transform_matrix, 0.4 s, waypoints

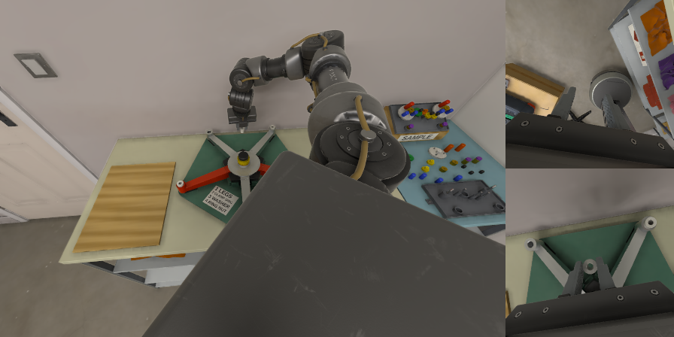R 501 -611 139, 24 -28 -93, -75 -66 1, 24. L 399 310 203, 0 1 -100, -12 -99 -1, 51. Base. Head -57 52. Camera 91 -64 710, 33 -52 -79, -84 -54 0
right matrix: 0.614 -0.752 0.240 0.501 -0.698 -0.659 -0.281 -0.611 0.370 0.005 -0.929 0.139; gripper: 0.024
left matrix: 0.993 -0.116 0.000 0.399 -0.116 -0.993 0.005 0.310 0.000 -0.005 -1.000 0.203; gripper: 0.051
base: 0.000 0.000 0.000
head: -0.998 0.907

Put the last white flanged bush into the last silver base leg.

right matrix: 0.705 -0.651 0.283 0.667 -0.602 -0.759 -0.246 -0.566 0.375 0.003 -0.927 0.126; gripper: 0.013
left matrix: 0.993 -0.116 0.000 0.399 -0.116 -0.993 0.004 0.310 -0.001 -0.004 -1.000 0.203
